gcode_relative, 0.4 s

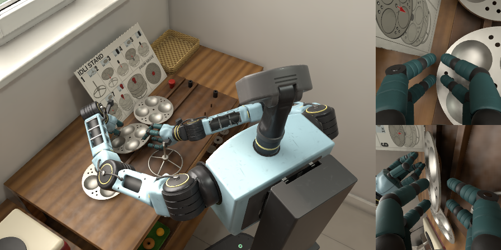R 517 135 74, 64 57 -52, -43 -29 -85, 24, tips 19 -20 131, 19 20 132, -19 20 132, -19 -20 131. L 664 232 47, 29 -35 -89, -77 -63 0, 5, tips 19 11 131, 19 -11 131, -19 -11 131, -19 11 131. Base. Camera -296 444 1127, 57 -34 -75, -52 -86 0

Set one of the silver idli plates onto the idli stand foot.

T1 G91 G1 X9.4 Y7.8 Z-4.2 A0.0 B0.0 C0.0 S23.7
T2 G91 G1 X0.0 Y0.0 Z0.0 A0.0 B0.0 C0.0 S5.7
